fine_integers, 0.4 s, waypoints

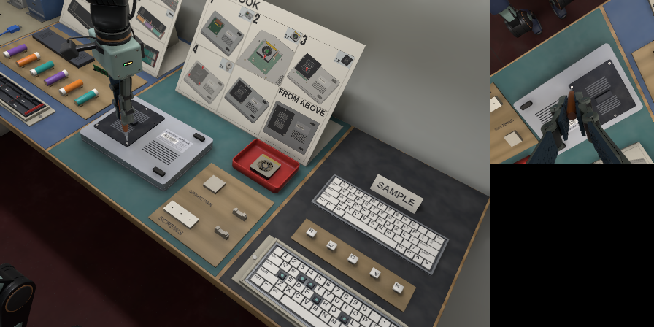R 466 -15 121, 0 1 -100, 26 96 0, 11. Base. Camera 21 -596 739, 59 35 -73, 59 -80 9
46580,-1453,12052,-4184,-31089,-70,1132,0,0,0

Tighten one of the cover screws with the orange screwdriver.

46580,-1453,11252,-4215,-31083,-73,598,-1,-14,-3
